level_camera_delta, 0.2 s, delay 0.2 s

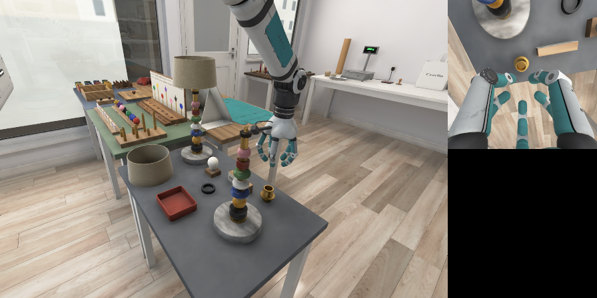R 184 354 601, 0 100 -1, 46 1 89, 47, tips 0 -31 146, 30 -10 146, 18 25 146, -18 26 146, -30 -10 146. Base. Camera 528, 2 48 88, 100 -4 0

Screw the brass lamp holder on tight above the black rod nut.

R493558493501469499499t500500500i500500500m500500500r500500500l500500500
